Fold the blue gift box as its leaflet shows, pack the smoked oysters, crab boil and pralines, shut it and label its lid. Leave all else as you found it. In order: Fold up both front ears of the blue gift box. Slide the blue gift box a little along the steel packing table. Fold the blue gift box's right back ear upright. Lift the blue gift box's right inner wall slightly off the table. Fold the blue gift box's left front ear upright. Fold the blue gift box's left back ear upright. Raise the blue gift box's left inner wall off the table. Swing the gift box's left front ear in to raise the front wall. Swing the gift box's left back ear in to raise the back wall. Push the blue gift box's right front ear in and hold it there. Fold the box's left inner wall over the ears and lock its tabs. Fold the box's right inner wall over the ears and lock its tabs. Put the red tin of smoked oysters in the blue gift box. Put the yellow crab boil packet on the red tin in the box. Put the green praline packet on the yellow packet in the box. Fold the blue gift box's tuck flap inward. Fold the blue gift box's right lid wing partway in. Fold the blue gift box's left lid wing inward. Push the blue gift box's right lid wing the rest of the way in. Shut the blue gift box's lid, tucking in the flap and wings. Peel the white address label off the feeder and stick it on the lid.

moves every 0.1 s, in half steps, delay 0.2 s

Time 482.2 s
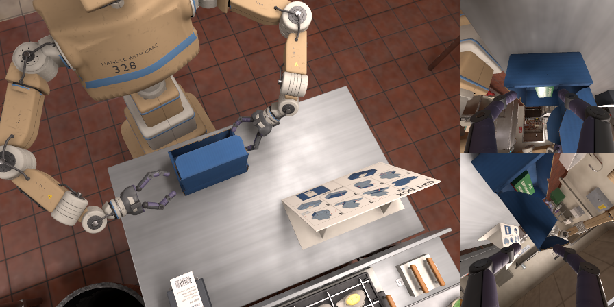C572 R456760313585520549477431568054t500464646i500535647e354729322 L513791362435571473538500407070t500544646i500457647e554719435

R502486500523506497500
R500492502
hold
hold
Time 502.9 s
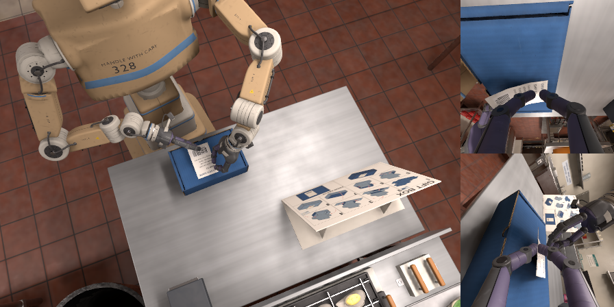C572 R475788353591534477519415451000t500495645i500506646e356775353 L489788337460591485537500407005t500511646i500490647e527710401

L479528495
Rt500514492i500479488 L492526500
Rt500505498i500492497 L499518506
Rt500499500i500501500 L501518506
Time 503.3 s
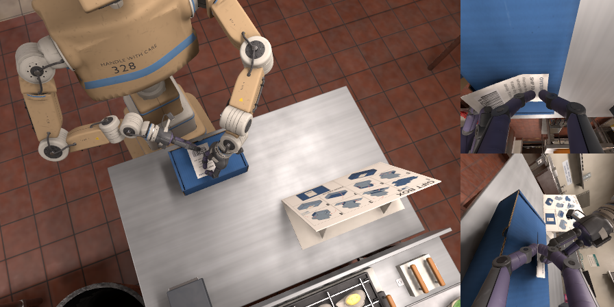C572 R475788353591534477519415451000t500495645i500506646e356775353 L484792335460590484537500407003t500509645i500489646e523713398

R500496500t500497500i500503500
Rt500495500i500505500 Lt500504502
R502496499t500489500i500510500
R500496500t500488500i500508500
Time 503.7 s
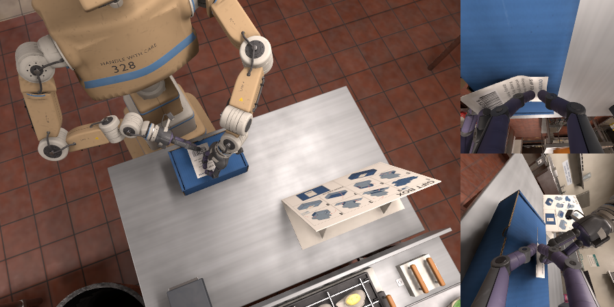C572 R475788353591534477519415451000t500492645i500509646e356774353 L484792335460590484537499407003t500509645i500489646e523713398

R498496508t500489501 Lt500505503
R495496513t500493501i500502501 Lt500506503i500501501
R496496516
Rt500499500 Lt500507503
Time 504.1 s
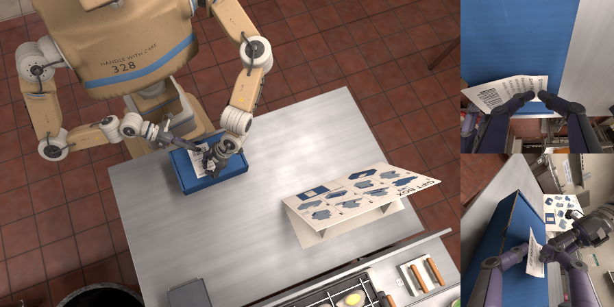C572 R474787353591534477519415451021t500479646i500516646e356775353 L484792335460590484537500407003t500508645i500489646e523713398

Rt500501500 Lt500508504
hold
Rt500502500 Lt500508504
R498496510t500502500 Lt500509504i500502501
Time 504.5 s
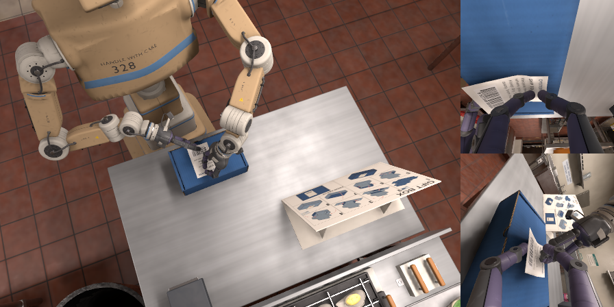C572 R474787354591534477519415451021t500479646i500517647e356775354 L484792335460590484537500407003t500509645i500489647e523713398

Rt500502500
Rt500502500 Lt500510504
R498496508t500502499
Rt500502499 Lt500510504
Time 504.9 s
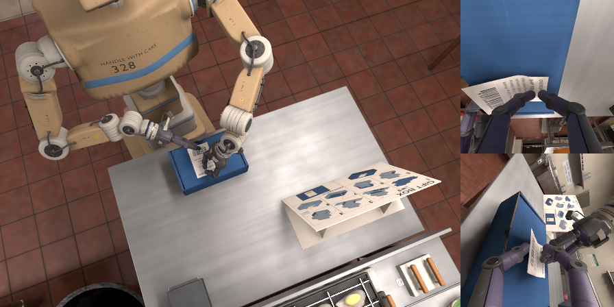C572 R474787354591534477519415451019t500481647i500517647e355775354 L484792335460590484536500407003t500509645i500490647e523713398

Lt500511504
Li500501500
R499496506
Lt500511504
Lt500512504
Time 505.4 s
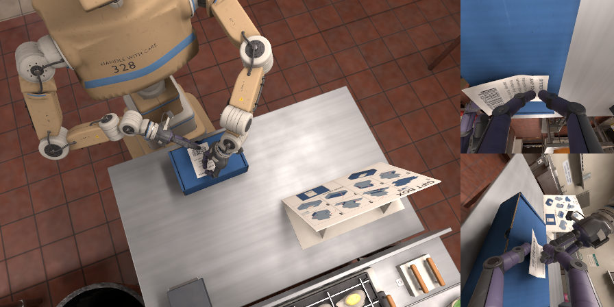C572 R474787355591534477519415451017t500483646i500517647e355775354 L484792335460590484536500407003t500510645i500490647e523713398

hold
Li500500501
R499496506 Lt500513505
R496496509
hold
Rt500499500 Li500499500
hold
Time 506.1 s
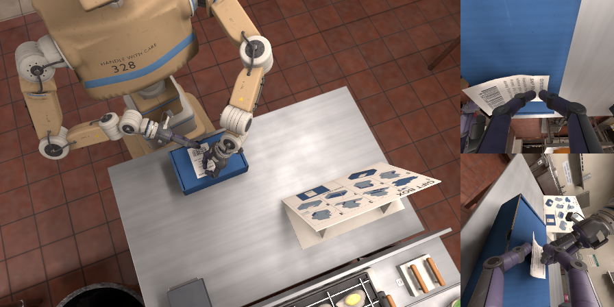C572 R474787356591534477519415451017t500483646i500517647e355776355 L484792335460590484537499407003t500510645i500491647e523713398

Lt500513505i500498500
hold
hold
R500500500
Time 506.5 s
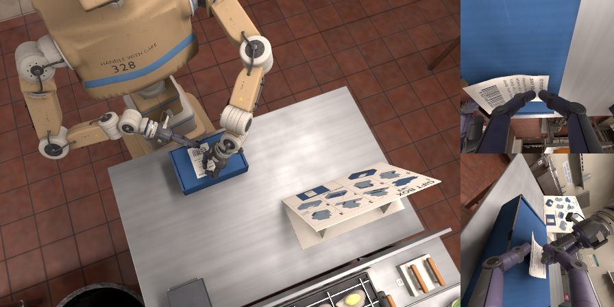C572 R474787356591534477519415451018t500482646i500517647e355776355 L484792335460590483537499407003t500510645i500490646e523713398

hold
hold
hold
R496498509e499498498 Lt500514505i500499501
R492496517
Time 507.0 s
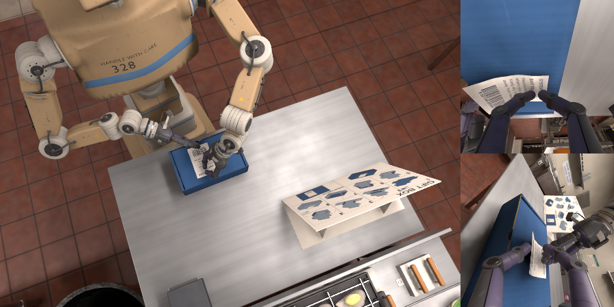C572 R474787356591534477519415451018t500482646i500517647e355776355 L484792335460590483537499407003t500510645i500490646e523713398

R487496522500498500500
R479494522500496500500t500494500i500506499
R460490503498492500500t500489500i500511499
R445488481498486500500i500510500 Li500498501
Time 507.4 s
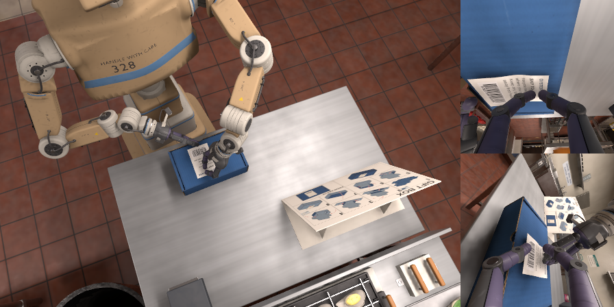C572 R472787359592534478520415451018t500482646i500517647e353776356 L484792335460590483537499407003t500510645i500490646e523713398

R434484464500482500500t500495500
R429484459500480500500 L501514504
R427484460500480500500 L501498504
R427484460500480500500 L498480510
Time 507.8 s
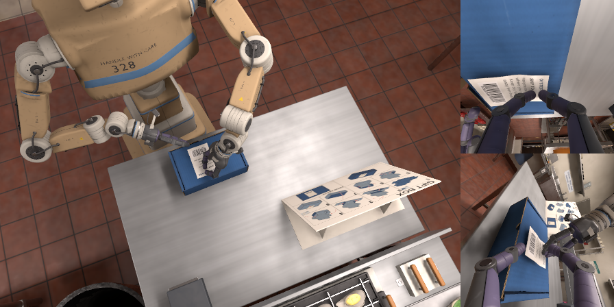C572 R460784355593534487524415454039t500472646i500527647e338763345 L484792335460590483537499407003t500510645i500490646e523713398

R429484461502480500500 L487482538
R429482463500480500500 L477492564t500497499i500501499
R431482463500480500500 L483504556t500490497
R434484464500480500500 L494512525500500500500t500490496
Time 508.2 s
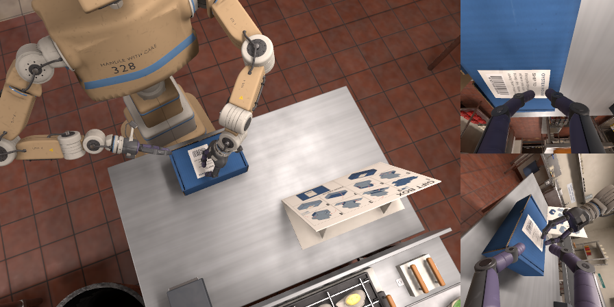C572 R445782346594534500530415457039t500471646i500527647e322745342 L482790339461591484537500407018t500523650i500488647e529713402

R457490474 L499518506
L500518500t500497499
L501512504
L501508506t500501501i500501500
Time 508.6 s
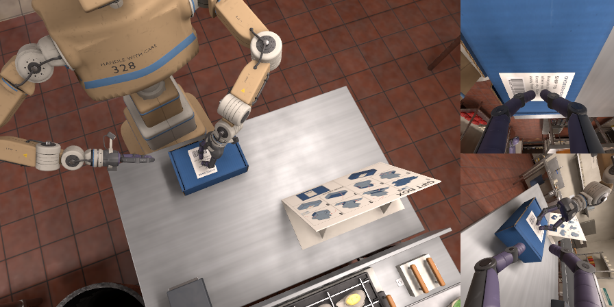C572 R434779340594534510535415460039t500471646i500527647e316737343 L480792343461591484537499407004t500511645i500490646e530714403

R501498502 L501494506t500498499i500507497
L499480512t500494498i500513495
L487478538t500501501i500498501
L477490564
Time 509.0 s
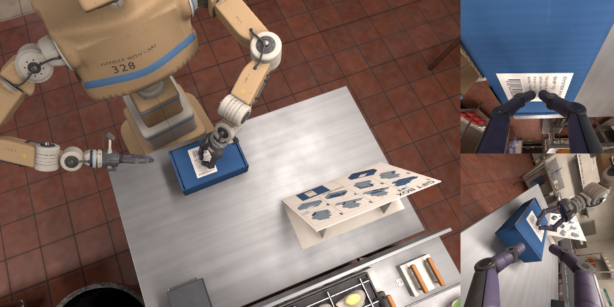C572 R434780340594534510535415460039t500471646i500527647e316737342 L480791344461591484537500407000t500508644i500495644e531714403

L481506553i500495502
L492516525
L499520504
L500518500
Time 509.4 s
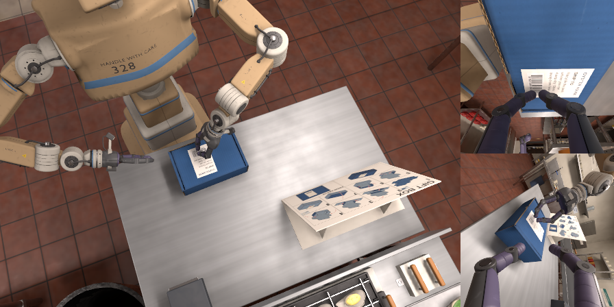C572 R434779340594534510535415461039t500471646i500527647e316737343 L477791353461591484537499407004t500510646i500490646e535715407

hold
L501508504t500503501
L503488507
L508464510t500510502i500493501
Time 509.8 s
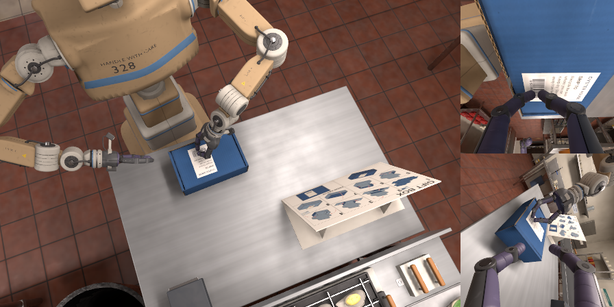C572 R434779340594534510535415461039t500471646i500527647e316737343 L477793352461590484537499407003t500509645i500490646e535716407

L525440516t500521501i500481500
L547432529t500526500i500474500
L567444540e544458551
Re503496495 L579458547t500509499e548470560
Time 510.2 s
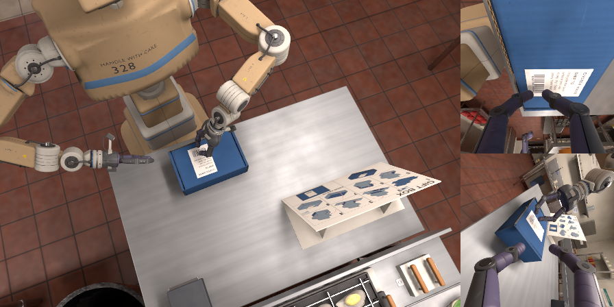C572 R434780340594534510535415461039t500471646i500527647e316737343 L480785354461591484537500407030t500525647i500479647e539710411

L585468551e548478567
L585468549
L587472551
L577472547
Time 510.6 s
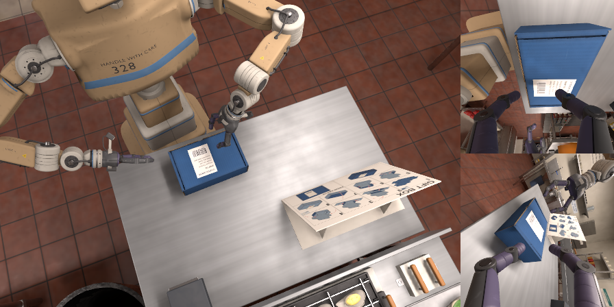C572 R434779340594534510535415461039t500471646i500527647e316736342 L496777363461591484537499407059t500539646i500463647e549705425

L550480532
hold
hold
hold
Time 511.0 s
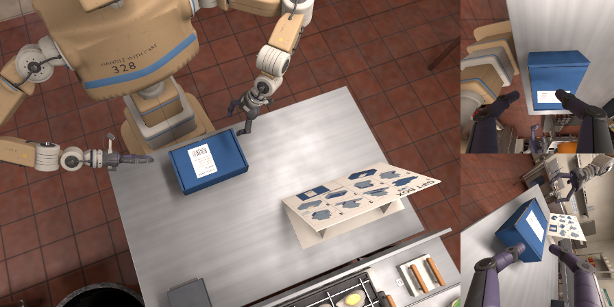C572 R434779340594534510535415461039t500471646i500527647e316736342 L510772371460590484537500407059t500539646i500462647e553703434

hold
hold
R501498504
hold
hold
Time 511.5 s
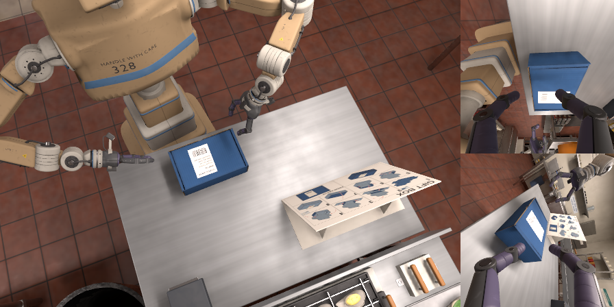C572 R434779340594534510535415461039t500471646i500527647e316736342 L509772371461591484537500407059t500539646i500462647e553703434

hold
hold
hold
hold
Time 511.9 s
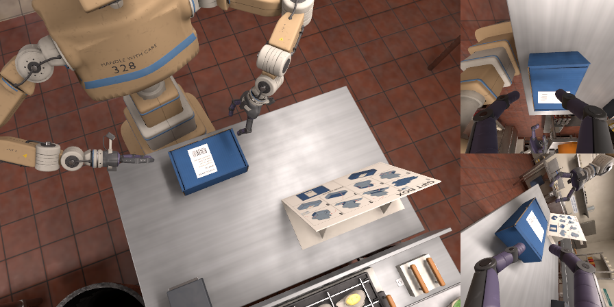C572 R434780340594534510535415461039t500471646i500527647e316736342 L509772371461591484537500407059t500539646i500462647e553703434

hold
hold
hold
hold
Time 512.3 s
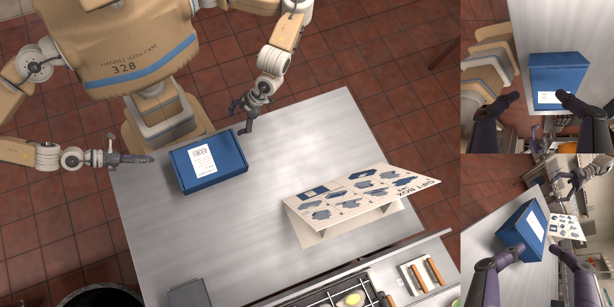C572 R434780340594534510535415461039t500471646i500527647e316736342 L509772371461591484537500407059t500539646i500462647e553703434

done
